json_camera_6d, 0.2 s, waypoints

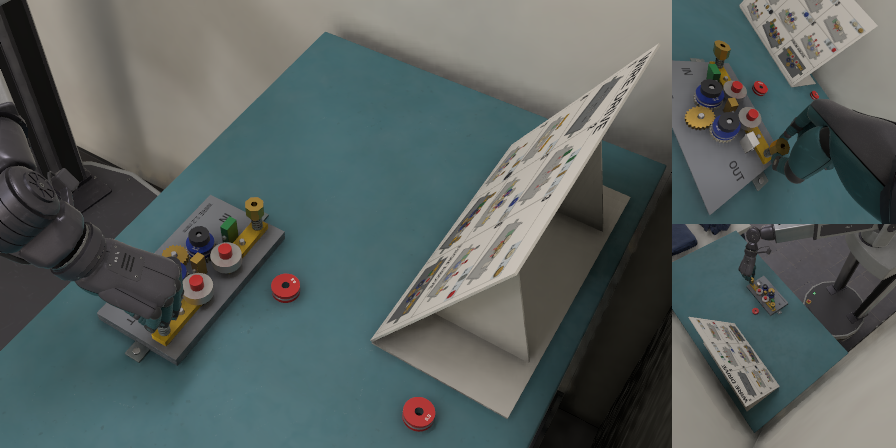R -215 106 968, -2 62 78, 100 6 -2, 2, tips 14 31 121, 16 65 122, 7 32 77, -8 29 69, -17 30 60. Base. Camera 890, 1 -63 -77
{"arm": {"position": [-0.215, 0.106, 0.968], "rotation": [0.059, -0.778, 0.625, 0.998, 0.059, -0.021], "gripper": 0.002, "thumb": [0.014, 0.031, 0.121], "index": [0.016, 0.065, 0.122], "middle": [0.007, 0.032, 0.077], "ring": [-0.008, 0.029, 0.069], "little": [-0.017, 0.030, 0.060]}, "base": [0.000, 0.000, 0.000]}

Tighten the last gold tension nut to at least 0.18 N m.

{"arm": {"position": [-0.215, 0.104, 0.968], "rotation": [0.816, -0.445, 0.369, 0.578, 0.640, -0.506], "gripper": 0.000, "thumb": [0.018, 0.048, 0.115], "index": [0.018, 0.051, 0.119], "middle": [0.007, 0.031, 0.072], "ring": [-0.008, 0.028, 0.065], "little": [-0.017, 0.031, 0.058]}, "base": [-0.001, 0.000, 0.000]}
